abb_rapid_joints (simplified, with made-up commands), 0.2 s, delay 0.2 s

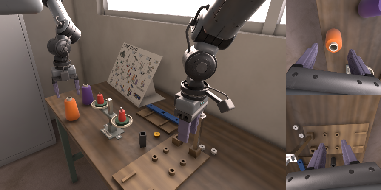R joints 87 63 -124 115 -57 -15 36, 349 -337 190, 0 1 -100, -98 -21 0, 40. L joints 66 49 -124 132 -56 -45 60, 181 219 144, 0 0 -100, 98 -22 0, 76. Torso joints 553. Base. Camera -9 -592 528, 54 70 -46, 80 -61 1
T_ROB_R: MoveAbsJ [87.4,63.1,-123.9,115.4,-56.7,-15.5,35.5], v10, fine, tool0;
T_ROB_R: g_MoveTo 40.2;
T_ROB_L: MoveAbsJ [65.8,49.4,-123.8,131.7,-56.2,-45.0,60.4], v10, fine, tool0;
T_ROB_L: g_MoveTo 75.7;
Set_torso [553.3];
Set_base [0.0,0.0,0.0];

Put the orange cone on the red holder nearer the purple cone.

T_ROB_R: MoveAbsJ [87.4,63.0,-123.9,115.6,-56.8,-15.7,35.8], v10, fine, tool0;
T_ROB_L: MoveAbsJ [64.9,49.5,-123.9,130.5,-54.7,-45.2,58.6], v40, fine, tool0;
